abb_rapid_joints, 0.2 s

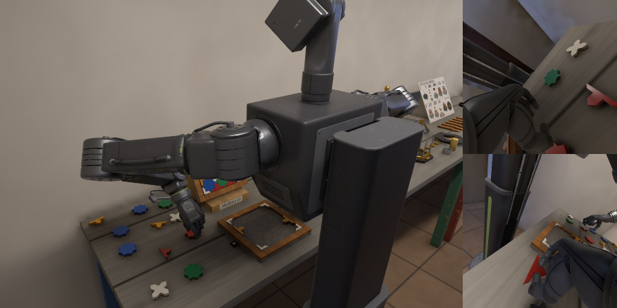R joints 71 86 -121 127 104 -43 -74, 197 -262 51, -21 -3 -98, -11 99 -1, 6, tips 15 25 91, 15 50 92, 5 38 53, -8 34 48, -18 34 43. L joints 80 42 -118 103 111 -73 -133, 335 171 50, 0 -14 -99, 100 -1 1, 17, tips 14 -19 90, 14 -60 91, 5 -37 62, -8 -34 55, -18 -32 50. Torso joints 801. Base. Camera -377 552 695, 73 -55 -41, -60 -80 0
T_ROB_R: MoveAbsJ [70.6,86.3,-121.2,126.9,103.5,-43.0,-73.9], vmax, fine, tool0;
T_ROB_R: g_MoveTo 6.4;
T_ROB_R: Set_thumb [14.8,25.0,90.5];
T_ROB_R: Set_index [15.4,50.1,91.8];
T_ROB_R: Set_middle [5.4,37.8,53.0];
T_ROB_R: Set_ring [-8.5,34.1,48.1];
T_ROB_R: Set_little [-17.8,33.8,43.4];
T_ROB_L: MoveAbsJ [80.2,42.2,-117.8,103.0,111.4,-72.7,-132.6], vmax, fine, tool0;
T_ROB_L: g_MoveTo 17.0;
T_ROB_L: Set_thumb [14.0,-18.9,90.3];
T_ROB_L: Set_index [13.8,-60.4,91.4];
T_ROB_L: Set_middle [5.3,-36.5,62.4];
T_ROB_L: Set_ring [-8.3,-33.6,55.1];
T_ROB_L: Set_little [-17.7,-32.5,49.6];
Set_torso [801.3];
Set_base [0.0,0.0,0.0];

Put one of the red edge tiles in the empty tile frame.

T_ROB_R: MoveAbsJ [68.9,76.7,-122.8,133.2,87.9,-33.9,-50.0], vmax, fine, tool0;
T_ROB_R: g_MoveTo 0.0;
T_ROB_R: Set_thumb [15.6,31.8,88.1];
T_ROB_R: Set_index [16.5,43.4,88.4];
T_ROB_R: Set_middle [5.4,38.0,52.9];
T_ROB_R: Set_ring [-8.8,34.4,47.9];
T_ROB_R: Set_little [-17.5,34.0,43.2];
T_ROB_L: MoveAbsJ [81.7,49.8,-119.4,98.9,113.2,-76.0,-145.8], vmax, fine, tool0;
T_ROB_L: g_MoveTo 17.2;
T_ROB_L: Set_thumb [14.3,-18.0,90.8];
T_ROB_L: Set_index [13.7,-60.6,91.5];
T_ROB_L: Set_middle [5.3,-36.1,62.4];
T_ROB_L: Set_ring [-8.5,-33.5,55.2];
T_ROB_L: Set_little [-17.3,-32.7,48.9];
Set_base [-0.2,-0.1,0.0];
